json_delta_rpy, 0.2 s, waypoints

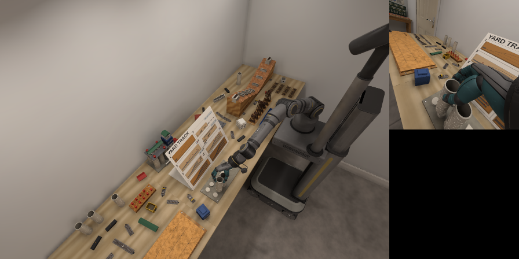R 280 655 134, -13 46 -88, 88 45 11, 29, tips 13 18 105, 18 59 105, 3 60 105. Base. Camera 48 1057 1091, 44 -48 -76, -80 -60 -8

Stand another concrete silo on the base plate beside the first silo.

{"arm": {"position": {"x": 1.6, "y": -4.0, "z": -9.8}, "grip": 0.18, "thumb": {"thumb_x": 0.6, "thumb_y": 10.6, "thumb_z": -1.8}, "index": {"index_x": -0.7, "index_y": -7.0, "index_z": -0.9}, "middle": {"middle_x": 0.2, "middle_y": -4.2, "middle_z": -1.1}}, "base": {"forward": 0.0, "left": 0.6, "turn_left": 0.0}}
